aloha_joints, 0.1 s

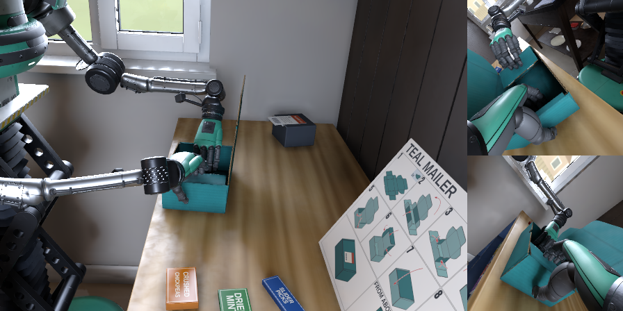R joints 6 16 -17 91 78 -60 -84, 436 -31 903, 27 44 -86, 11 87 48, 64, tips 15 8 124, 21 86 125, 4 86 125, -12 87 122, -28 89 109. L joints 28 17 -19 68 58 -91 -88, 460 159 858, -2 5 -100, 15 99 4, 48, tips 15 -14 125, 21 -78 125, 4 -76 125, -12 -72 121, -27 -74 109. Torso joints 394. Base. Camera 504 -940 1419, 4 90 -43, 100 -2 5
[0.493, 0.297, -0.328, 1.186, 1.008, -1.581, -1.530, 0.50, 0.015, -0.014, 0.125, 0.021, -0.078, 0.125, 0.004, -0.076, 0.125, -0.012, -0.072, 0.121, -0.027, -0.074, 0.109, 0.111, 0.285, -0.294, 1.594, 1.367, -1.044, -1.467, 0.66, 0.015, 0.008, 0.124, 0.021, 0.086, 0.125, 0.004, 0.086, 0.125, -0.012, 0.087, 0.122, -0.028, 0.089, 0.109, 0.394, 0.000, 0.000, 0.000]

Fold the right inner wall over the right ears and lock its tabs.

[0.494, 0.295, -0.335, 1.175, 0.999, -1.576, -1.533, 0.50, 0.015, -0.014, 0.125, 0.021, -0.077, 0.125, 0.004, -0.076, 0.125, -0.012, -0.073, 0.121, -0.027, -0.074, 0.109, 0.119, 0.284, -0.307, 1.587, 1.341, -1.035, -1.456, 0.67, 0.015, 0.007, 0.124, 0.021, 0.086, 0.125, 0.004, 0.086, 0.124, -0.012, 0.087, 0.122, -0.028, 0.089, 0.109, 0.393, 0.000, 0.000, 0.000]
